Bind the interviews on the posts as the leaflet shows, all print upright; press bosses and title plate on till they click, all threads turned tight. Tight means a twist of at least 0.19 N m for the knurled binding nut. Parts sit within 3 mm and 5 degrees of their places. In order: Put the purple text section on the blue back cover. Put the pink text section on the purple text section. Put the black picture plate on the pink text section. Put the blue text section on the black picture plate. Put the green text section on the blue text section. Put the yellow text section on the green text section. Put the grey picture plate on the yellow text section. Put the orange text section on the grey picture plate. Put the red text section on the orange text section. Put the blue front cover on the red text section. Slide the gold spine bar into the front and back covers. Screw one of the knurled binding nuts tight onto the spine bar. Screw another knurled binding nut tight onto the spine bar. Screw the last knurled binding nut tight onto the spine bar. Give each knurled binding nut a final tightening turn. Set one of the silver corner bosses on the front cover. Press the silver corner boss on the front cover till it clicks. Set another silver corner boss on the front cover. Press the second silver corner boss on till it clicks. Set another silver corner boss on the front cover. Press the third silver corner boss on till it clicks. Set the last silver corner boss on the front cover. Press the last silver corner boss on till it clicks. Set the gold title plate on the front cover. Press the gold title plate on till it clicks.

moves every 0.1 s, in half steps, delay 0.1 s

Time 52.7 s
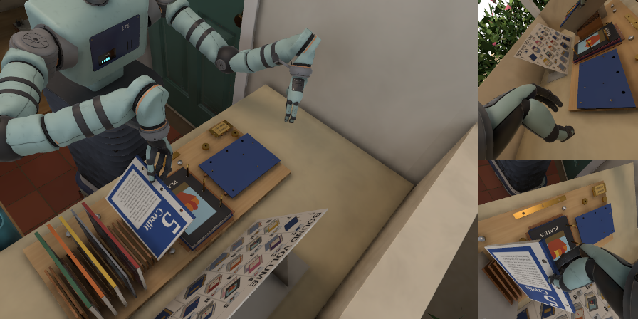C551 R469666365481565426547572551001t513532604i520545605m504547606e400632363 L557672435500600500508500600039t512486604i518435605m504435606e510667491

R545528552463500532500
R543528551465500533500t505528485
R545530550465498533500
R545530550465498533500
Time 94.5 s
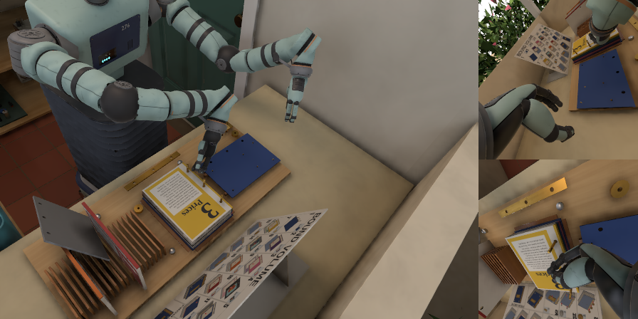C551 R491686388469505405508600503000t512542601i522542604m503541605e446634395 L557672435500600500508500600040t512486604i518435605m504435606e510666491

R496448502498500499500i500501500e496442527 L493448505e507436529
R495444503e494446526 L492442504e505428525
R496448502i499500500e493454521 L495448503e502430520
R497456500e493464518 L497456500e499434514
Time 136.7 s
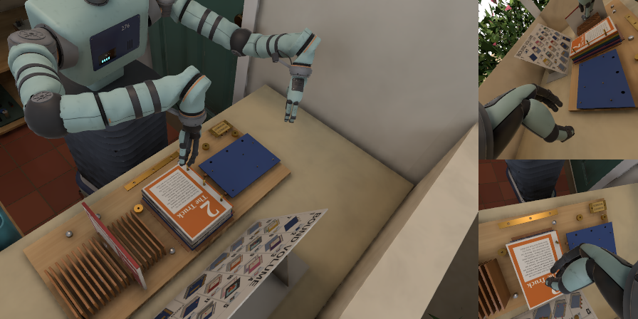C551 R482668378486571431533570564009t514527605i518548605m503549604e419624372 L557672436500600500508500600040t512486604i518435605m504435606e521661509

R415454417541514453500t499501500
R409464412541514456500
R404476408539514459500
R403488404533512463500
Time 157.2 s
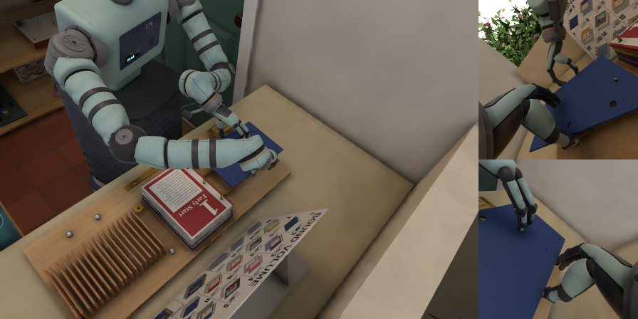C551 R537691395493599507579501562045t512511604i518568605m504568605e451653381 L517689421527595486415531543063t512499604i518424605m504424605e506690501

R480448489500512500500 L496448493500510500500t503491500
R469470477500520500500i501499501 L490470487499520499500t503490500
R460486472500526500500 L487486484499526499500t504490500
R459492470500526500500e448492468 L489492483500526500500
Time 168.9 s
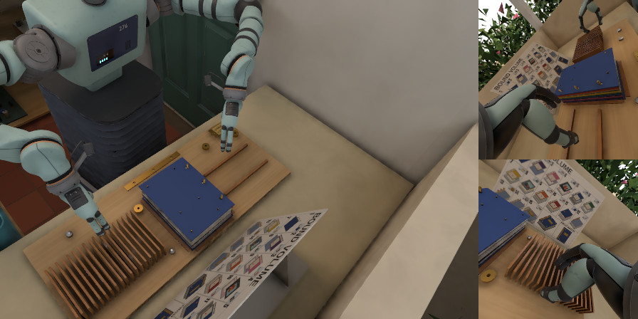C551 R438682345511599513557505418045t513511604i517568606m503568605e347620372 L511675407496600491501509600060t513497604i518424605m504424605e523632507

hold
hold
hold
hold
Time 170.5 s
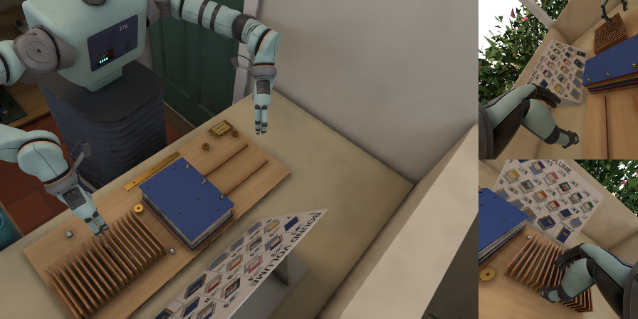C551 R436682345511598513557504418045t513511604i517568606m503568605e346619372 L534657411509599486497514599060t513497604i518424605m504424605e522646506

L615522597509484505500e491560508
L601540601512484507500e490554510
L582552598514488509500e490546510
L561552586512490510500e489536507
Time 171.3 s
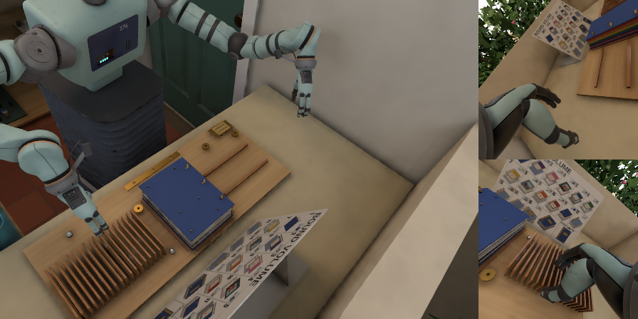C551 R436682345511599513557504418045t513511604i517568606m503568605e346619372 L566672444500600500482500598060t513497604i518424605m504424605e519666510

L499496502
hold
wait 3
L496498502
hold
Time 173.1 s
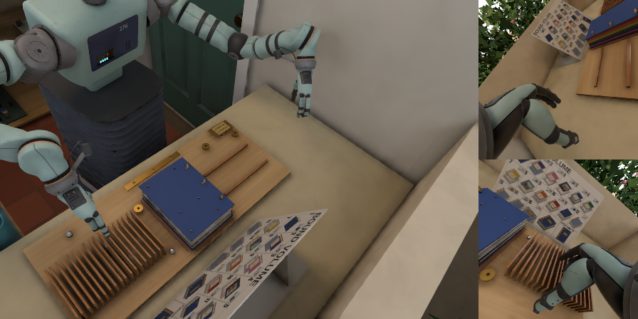C551 R436682345511599513557504418058t513492604i513588604m505537569e346619372 L565672444500600500482500598060t513497604i518424605m504424605e519666510

hold
hold
R503488513t500507501i500493501
R510480529499498502500t500511498i500486494
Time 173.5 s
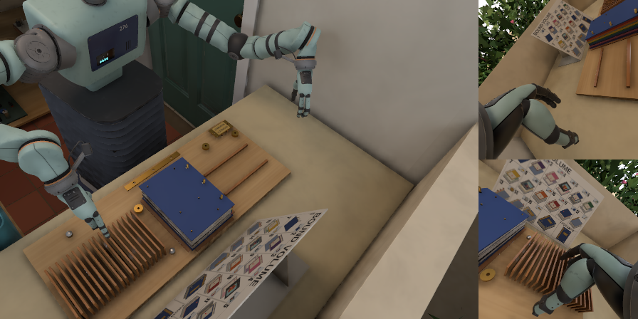C551 R436682345511599513557504418060t513490603i513589604m505537562e346619372 L565672444500600500482500598060t513497604i518424605m504424605e519666510

R521488556495494503500t500515492i500483488
R532504581493490505500t500514487i500487487
R538512593493490505500t500511489i501490492
R538512596495490503500t500511493i501490497
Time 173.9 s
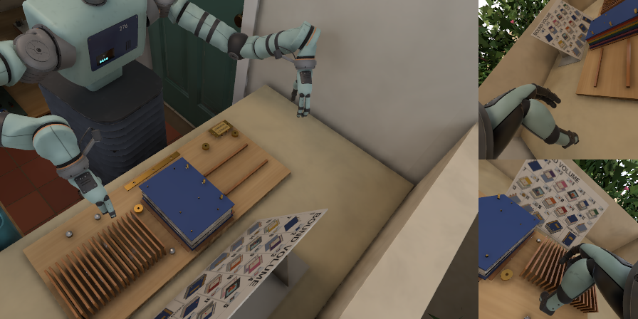C551 R440680356508599510560503420036t513505597i513570594m505537562e349621370 L565672444500600500482500598060t513497604i518424605m504424605e519666510

R538512596495490503500t501510497i501495499
R538514596493490505500t501506499i501495500
R538512596493488505500
R538512596493488505500
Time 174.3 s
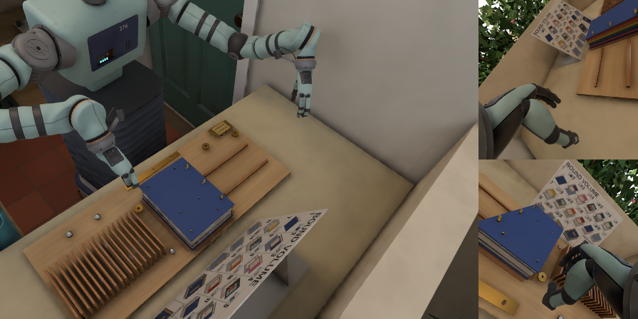C551 R449684377505600506566501425020t514517590i514562591m505537562e362632363 L565672444500600500482500598060t513497604i518424605m504424605e519666510

R538514596493490505500i500499500
R537516590493490505500
R525532564t500503499i500495499m500500499
R509548533499498502500t500501500i500499500m500499500
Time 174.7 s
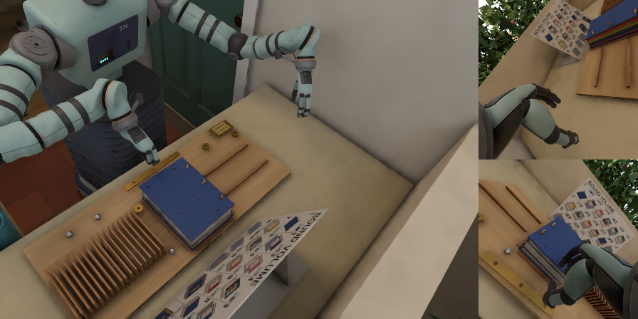C551 R457688397501600501572500431018t514517590i514560591m505537562e386642361 L565672444500600500482500598060t513497604i518424605m504424605e519666510

R500552513499498502500t500504499i500496499m500500499
R497550503t500500501i500502501m500500501
R499544502
R499536502
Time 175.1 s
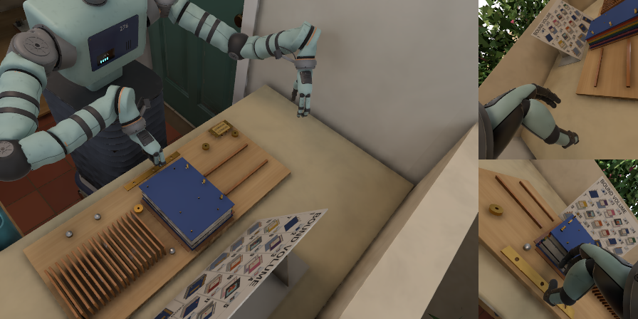C551 R459699401499600500573500432014t514520590i514557591m505536562e391651362 L565672444500600500482500598060t513497604i518424605m504424605e519666510

R499520502t500499500
R499504502
hold
hold
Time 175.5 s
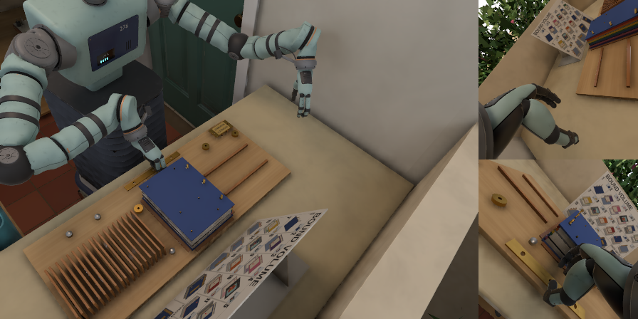C551 R459705401500600500573500432016t514519591i514559592m505537563e391655363 L566672444500600500482500598060t513497604i518424605m504424605e519666510

hold
hold
R496498499
hold
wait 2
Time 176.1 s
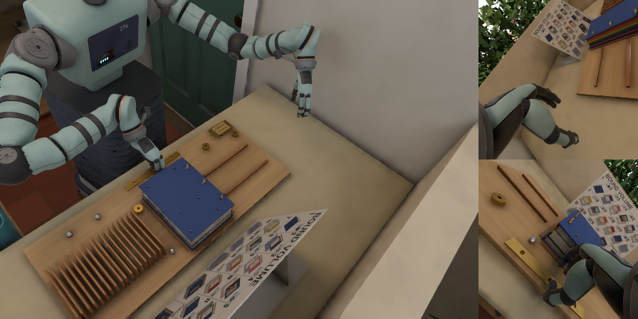C551 R458705401500600500573500432017t514519591i514559592m505537563e390655363 L565672444500600500482500598060t513497604i518424605m504424605e519666510

R499508502
R500520503
R500524503
R499522502
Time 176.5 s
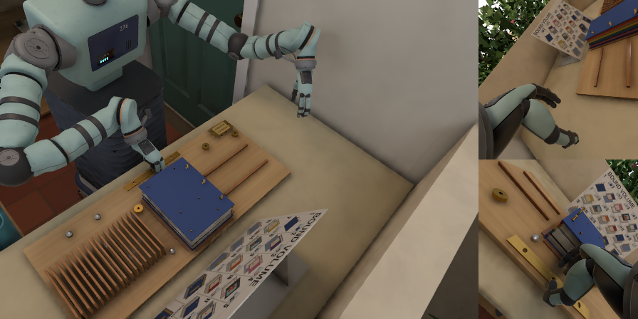C551 R459708401500600500573500432017t514519591i514559592m505537563e390657363 L565672444500600500482500598060t513497604i518424605m504424605e519666510

R497512503
R497504503
Re501496498
hold
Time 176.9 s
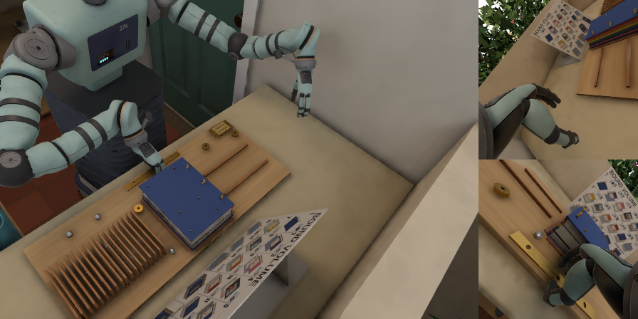C551 R459710401500600499573500432016t514519590i514560591m505537563e390659364 L565672444500600500482500598060t513497604i518424605m504424605e519666510

hold
Rt501502500i500498501
Rt501505500i500496501
hold
Ri500496501
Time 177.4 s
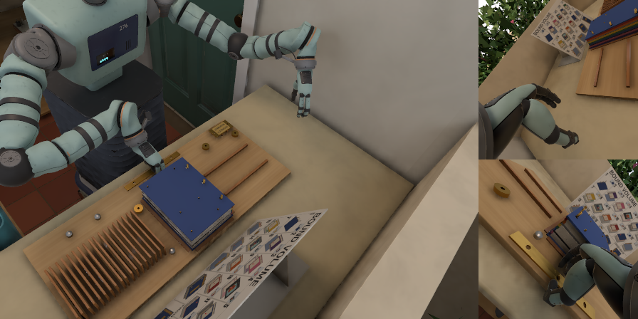C551 R459710401500600500573500432015t514520590i514559591m505537563e390658364 L565672444500600500482500598060t513497604i518424605m504424605e519666510

Rt500498500i501495500
hold
hold
Ri500496501
Ri500496501
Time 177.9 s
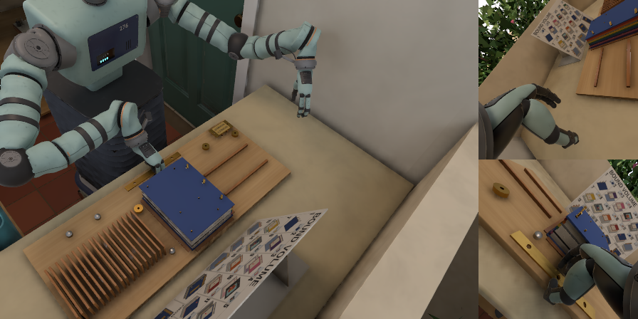C551 R459710401500600499573500432013t514521590i515556591m505537563e390658364 L566672444500600500482500598060t513497604i518424605m504424605e519666510

R496502505500500500500i500496501
hold
Ri501495500
hold
hold
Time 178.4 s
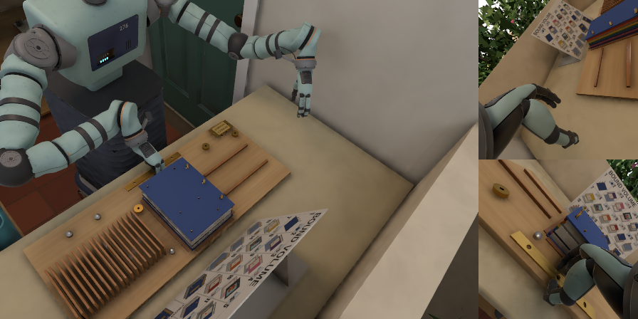C551 R459710401501600499573499431013t514520590i515554591m505537563e390659364 L565672444500600500482500598060t513497604i518424605m504424605e519666510

Ri500496501
Ri500496501
Ri500496501
Ri501495500
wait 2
Rt500502500i500499500m500500499
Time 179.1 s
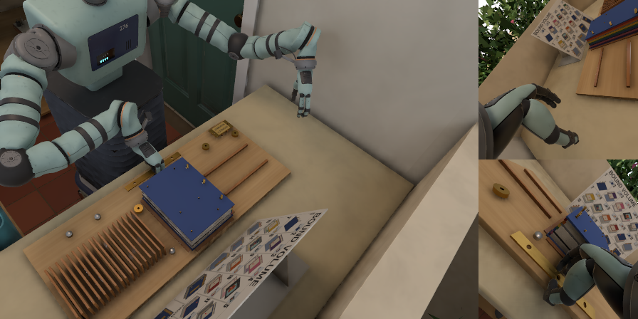C551 R459710401501600499573499431011t514520590i516550591m505537563e390659364 L565672444500600500482500598060t513497604i518424605m504424605e519666510

Rt500505499i500497498m500500497
Rt500507498i500495497
Rm500500497
Rt500505499i501493498m500500497
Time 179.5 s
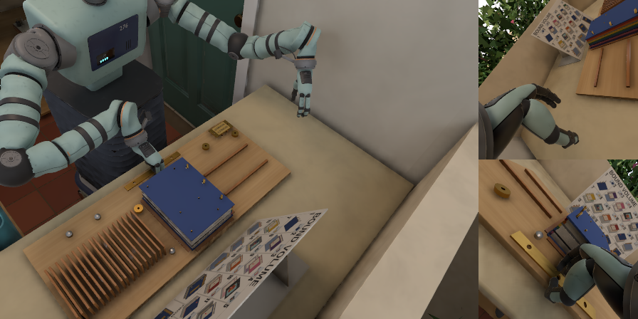C551 R459711402500600500573499432008t514523590i515550591m505537560e390659364 L565672444500600500482500598060t513497604i518424605m504424605e519666510

hold
R498500499m500500497
R498494499
R498480499
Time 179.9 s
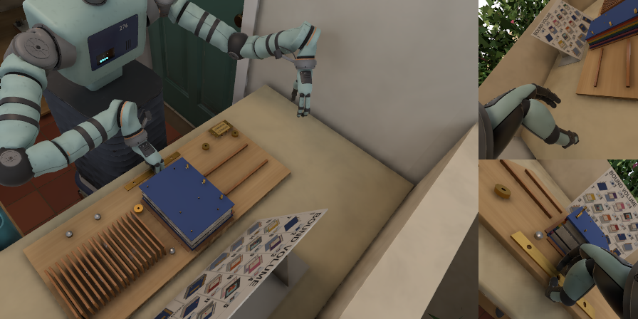C551 R459710402500600500573500432007t514524591i515550592m505537557e390658364 L565672444500600500482500598060t513497604i518424605m504424605e519666510

R497454500t501505497i502492496m500500498
R499432502
R502420501500496500500
R507418498500490500500t500505497m500501498
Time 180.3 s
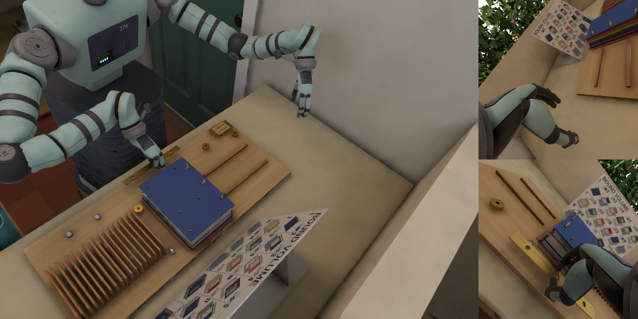C551 R459700401500600500573500432007t515524591i516549592m505537555e391653362 L565672444500600500482500598060t513497604i518424605m504424605e519666510

R520440491502476501500
R533462485502462501500
R536474481498456499500
R538480479498454499500
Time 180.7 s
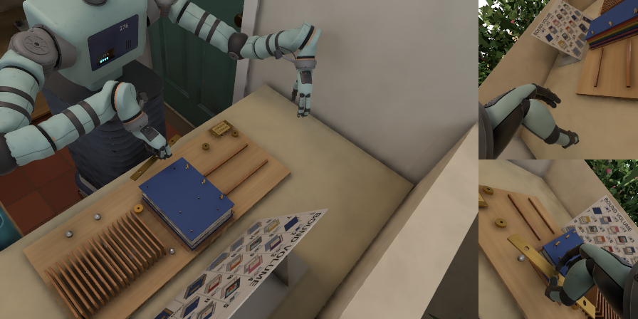C551 R464688399500600500586500449007t515524591i516549592m505538553e388645361 L566672444500600500482500598060t513497604i518424605m504424605e519666510

R538484482501452498500
R538488482501452498500
R539490480498454499500
R539492480500454497500
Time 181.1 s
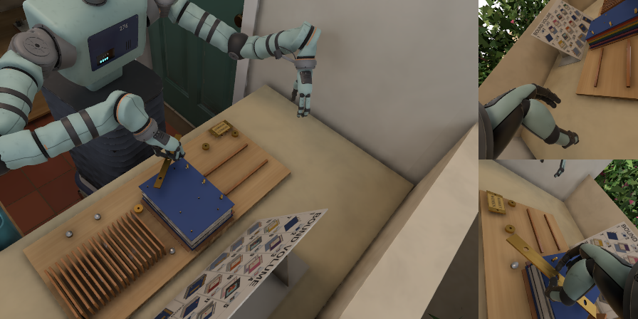C551 R473686394499600500599501483007t515524591i516549592m505538553e385645361 L565672444500600500482500598060t513497604i518424605m504424605e519666510

R538492482501454498500
R536492481500454500500
R536492481498454499500
R538494482500454497500
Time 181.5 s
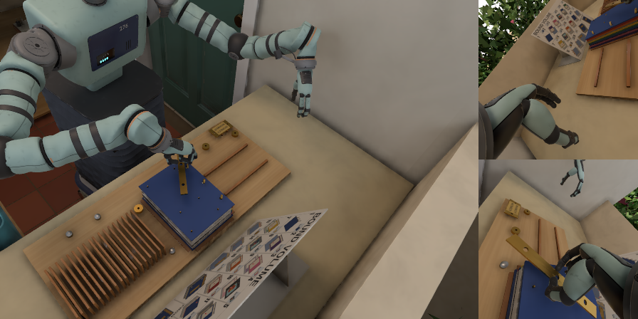C551 R482685390500600500598500518007t515524591i516549592m505538553e389647361 L565672444500600500482500598060t513497604i518424605m504424605e519666510

R538494482500454500500
R537494484500454500500
R537496484498454499500
R535498482498456499500
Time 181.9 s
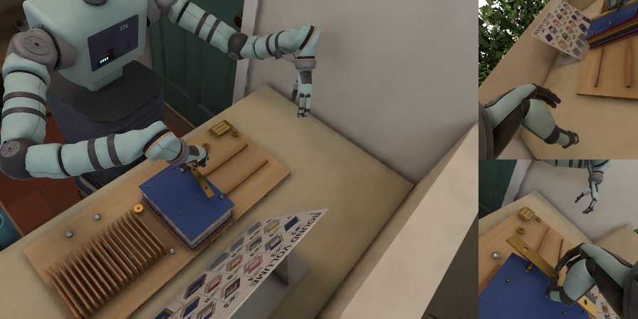C551 R491684386500600501586500552007t515524591i516549592m505538553e398650363 L566672444500600500482500598060t513497604i518424605m504424605e519666510

R530502486498464499500
R520508491498474499500
R508506496498486499500
hold
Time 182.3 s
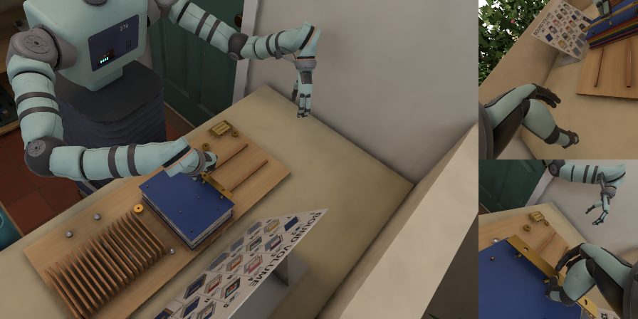C551 R497686382500600501570500571007t515524591i516549592m505538553e410652367 L566672444500600500482500598060t513497604i518424605m504424605e519666510

hold
hold
hold
R497502503503504503500
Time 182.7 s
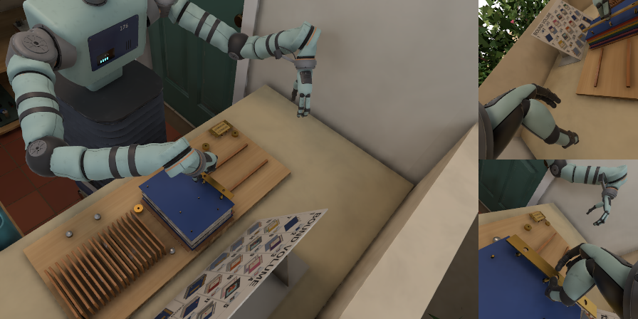C551 R497686382500600500570500571007t515524591i516549592m505538553e410653368 L565672444500600500482500598060t513497604i518424605m504424605e519666510

R497508503505506507500
R496512502505506507500
R496512502505504504500
R496512502
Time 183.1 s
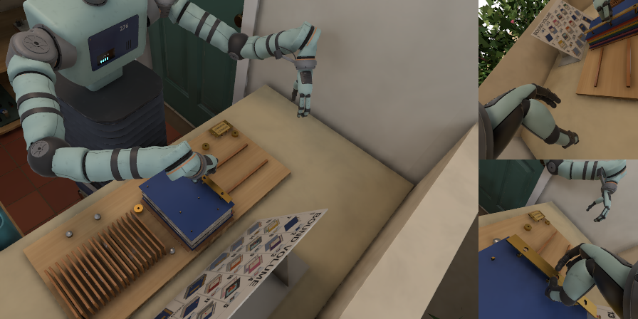C551 R496689383496600504573500569007t515524591i516549592m505538553e411653368 L566672444500600500482500598060t513497604i518424605m504424605e519666510

R497512503
R499512502
R499512502
R497506503
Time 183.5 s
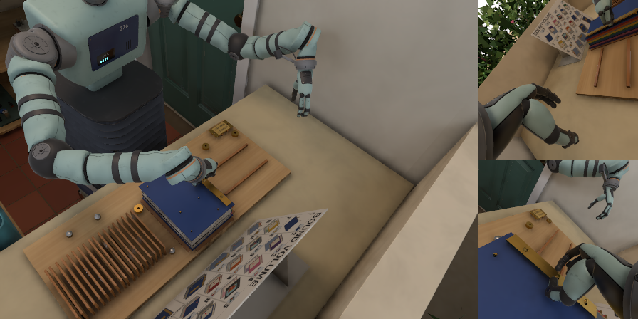C551 R496692383496600504573500569007t515524591i516549592m505538553e410655368 L566672444500600500482500598060t513497604i518424605m504424605e519666510

hold
hold
Rt500504497i500495497
Rt500501499i500498499
Rt500499500i500501500
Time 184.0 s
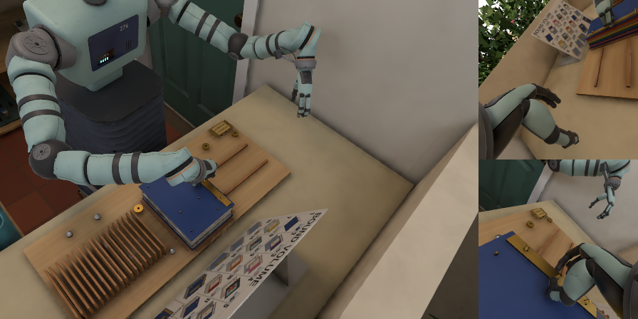C551 R496693383496600504573500569007t515524591i516549592m505538553e410656368 L566672444500600500482500598060t513497604i518424605m504424605e519666510

R497492500t500498500
R497476500t500497500i500502500
R499460502t500496500i500507500m500500502
R499454502t499494500i499510499m500499505
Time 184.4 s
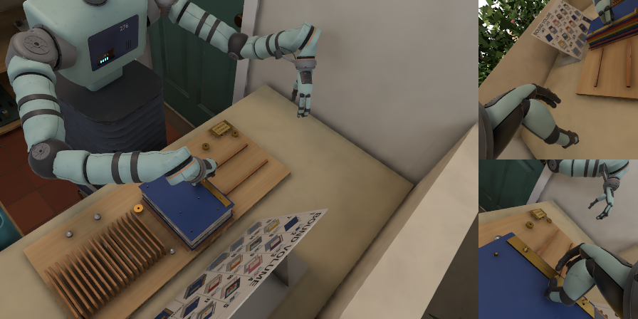C551 R496691383496600504573500569009t515522591i516550592m505538553e410655368 L566672444500600500482500598060t513497604i518424605m504424605e519666510

R499456502t499497499i498508499m500498506
R497470503t499499499m500499506
Rm500500505
Rt500501500
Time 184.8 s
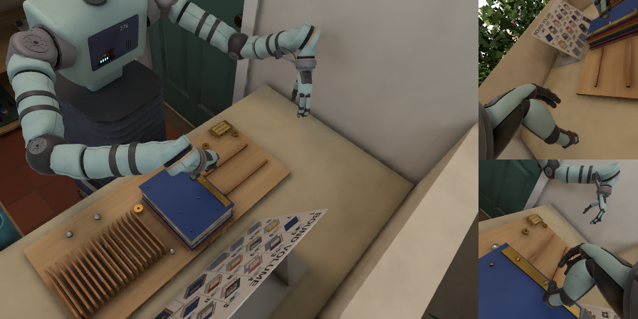C551 R496683383496600504573500569017t514518591i515560591m505536559e411651368 L566672444500600500482500598060t513497604i518424605m504424605e519666510

R497498500
hold
hold
Rt500500501i500501502m500500501
Rt501496507i500507509m499501510
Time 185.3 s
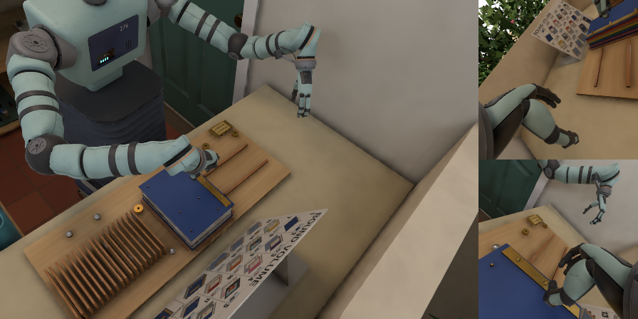C551 R496683383496600504573500569017t514519591i514560591m505537562e411651368 L565672444500600500482500598060t513497604i518424605m504424605e519666510

Rt500485513i501518513m499512529
Rt502475512i504523511m499531540
Rt500475506i506520504m501549532
Rt498484500i504509500m501542516
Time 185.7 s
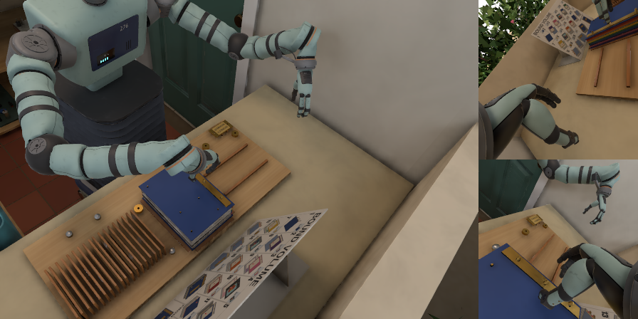C551 R496683383496600504573500569054t515501604i516581605m504553597e411651368 L566672444500600500482500598060t513497604i518424605m504424605e519666510

Ri503505499m501527503
hold
hold
Rt500499500m500502500
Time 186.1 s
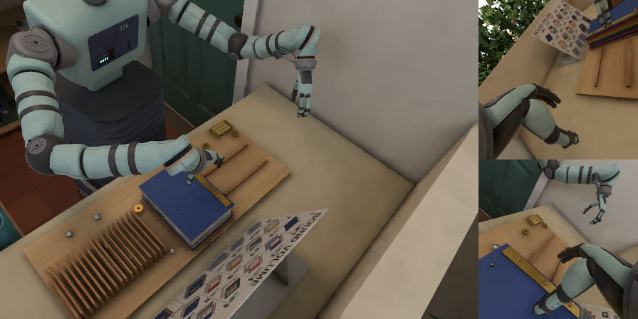C551 R496683383496600504573500569081t513490603i520589604m505588606e411651368 L566672444500600500482500598060t513497604i518424605m504424605e519666510

R498492509t500511501i500491501m500495500
R498484522t500517502i500485501m500489500
R498490550498500499500t500516501i500486501m500489500
R499506587497498497500t500512500i500488500m500489500
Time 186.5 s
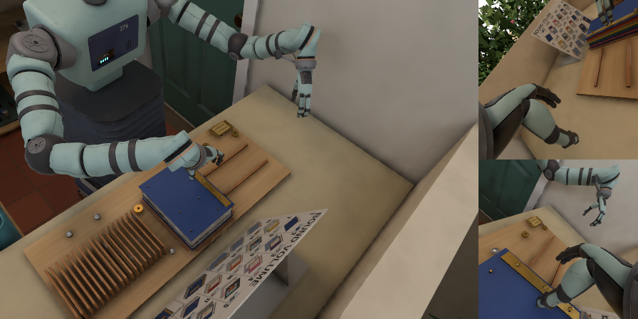C551 R496682386496600504573500569066t513501605i520578605m505582606e411650367 L566672444500600500482500598060t513497604i518424605m504424605e519666510

R498526610497496497500t500511500i500488500m500488500
R499542615498496496500t500505500i500489500m500488500
R498550610498498496500t500506500i500495500m500488500
R496556606498498496500i500496500m500495500
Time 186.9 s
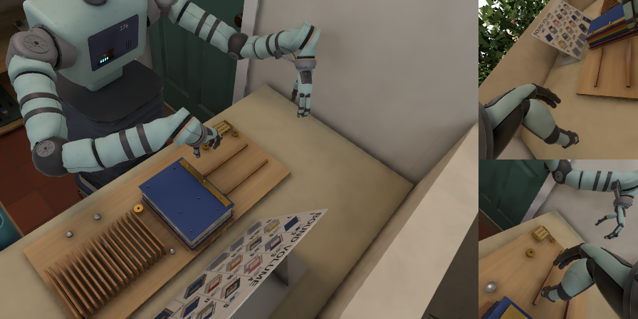C551 R496689410498600501571500570042t513512605i520565606m505568606e412654369 L566672444500600500482500598060t513497604i518424605m504424605e519666510

R497554586m500496500
R498542556498498499500t500500499
R497526529t500505499i500496499m500496499
R497510510t500501500i500499500m500499500
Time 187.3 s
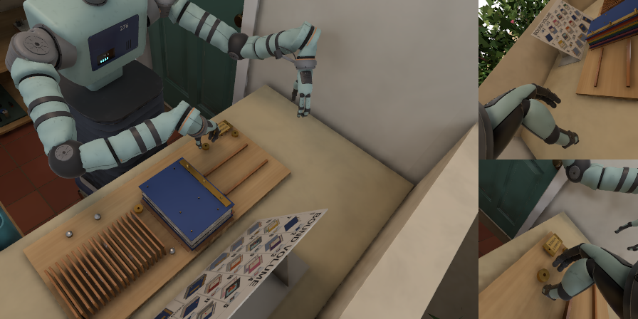C551 R496700425500600500570501571035t513515604i520562606m505563606e417662373 L566672444500600500482500598060t513497604i518424605m504424605e519666510

R497500503t500505500i500498500m500497499
Rt500500501i500502500m500501500
hold
hold
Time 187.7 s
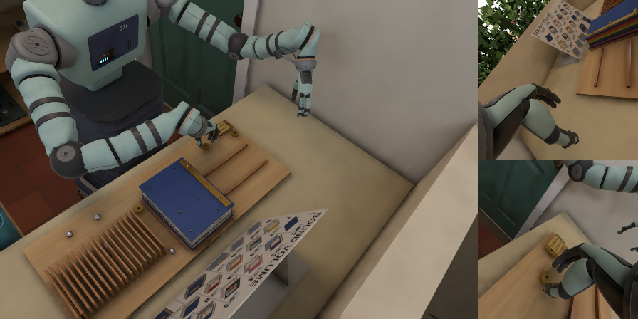C551 R496701426500600500570500571031t513518604i520561605m505561605e417663374 L566672444500600500482500598060t513497604i518424605m504424605e519666510

R496506499t500499500
R496518499
R497522500
R497520500
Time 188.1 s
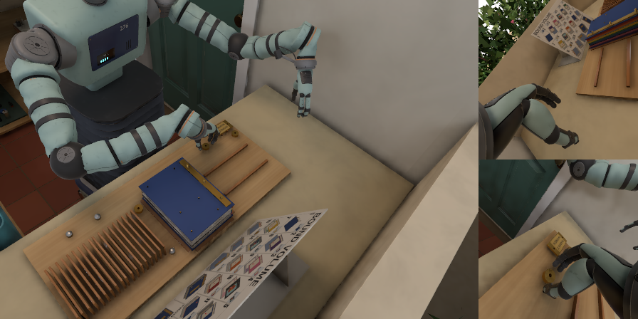C551 R496704426500600500570500571033t513517605i520562605m505562605e416665374 L566672444500600500482500598060t513497604i518424605m504424605e519666510

R497512500
hold
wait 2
Rt500506500i500496500m500495500
hold
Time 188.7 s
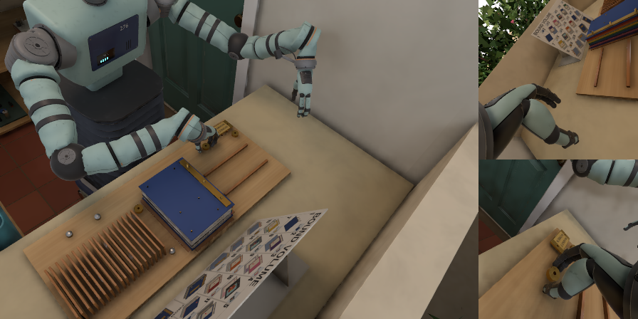C551 R495707426500600500570500571033t513516605i520562605m505562605e416666375 L566672444500600500482500598060t513497604i518424605m504424605e519666510

Ri500496500
Rt500505500i500496500m500495500
Rt500505500i500496500m500495500
Rt500505500i500496500
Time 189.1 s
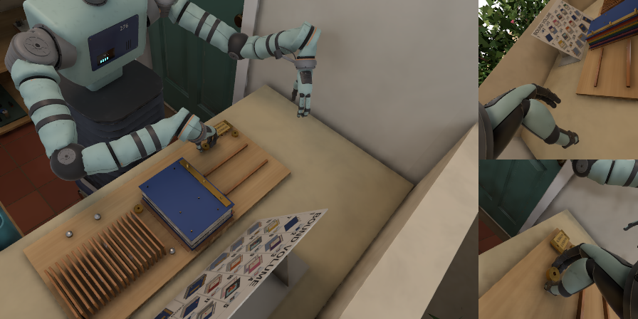C551 R495707426500600500570500571023t513522605i520558605m505557605e416666375 L566672444500600500482500598060t513497604i518424605m504424605e519666510

Rt500500499i500496500m501500500
Rt500505498i500499499m500499499
Rt501509497i499498499m500497498
Rt501512497i499497499m500495498
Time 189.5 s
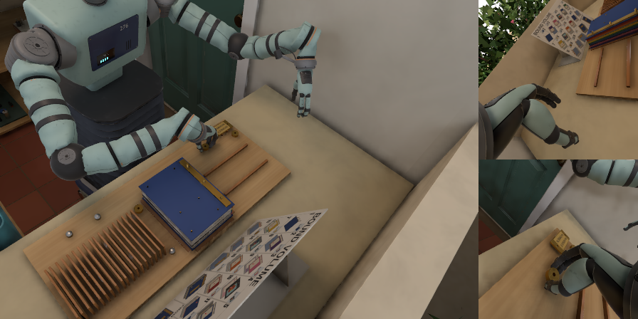C551 R495707426500600500570500571020t513522605i520555605m505555605e416666375 L566672444500600500482500598060t513497604i518424605m504424605e519666510

R497488497500498500500t501508499i499497500m500496499
R495472493
R488456474500496500500i500496499
R478442445500492500500t500508498
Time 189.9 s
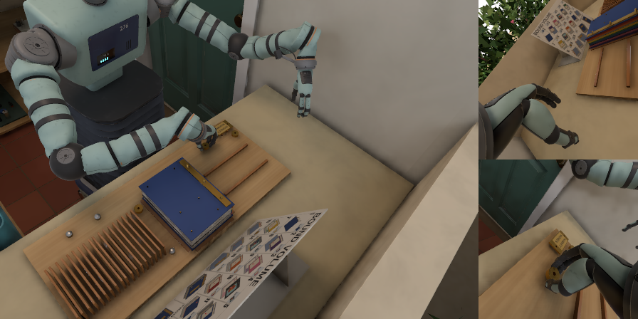C551 R495704425500600500570500572019t513524605i520556606m505555605e416665374 L566672444500600500482500598060t513497604i518424605m504424605e519666510

R473434426500488500500t500509497m500495498
R468430417500486500500t500510497i499495499
R467434414500486500500t501510497
R467444414500486500500
